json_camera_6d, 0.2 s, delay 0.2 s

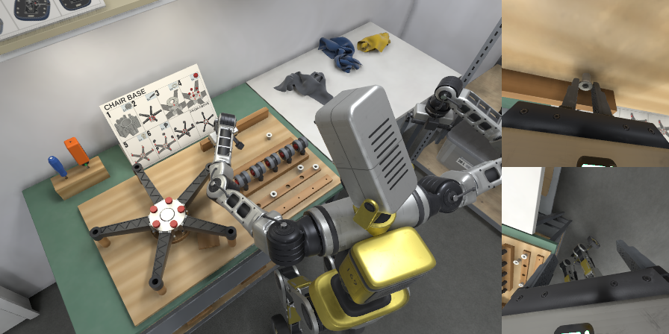R 582 -107 1137, 0 58 81, 96 23 -17, 110. L -128 -96 1388, -19 32 93, -81 48 -34, 24. Base. Camera 1124, -1 -58 -81
{"right": {"position": [0.582, -0.107, 1.137], "rotation": [0.290, -0.779, 0.556, 0.957, 0.233, -0.173], "gripper": 0.110}, "left": {"position": [-0.128, -0.096, 1.388], "rotation": [0.554, 0.816, -0.167, -0.810, 0.481, -0.336], "gripper": 0.024}, "base": [0.000, 0.000, 0.000]}

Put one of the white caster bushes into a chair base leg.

{"right": {"position": [0.582, -0.107, 1.137], "rotation": [0.290, -0.779, 0.556, 0.957, 0.233, -0.173], "gripper": 0.110}, "left": {"position": [-0.129, -0.111, 1.365], "rotation": [0.560, 0.812, -0.163, -0.805, 0.487, -0.340], "gripper": 0.019}, "base": [0.000, 0.000, 0.000]}
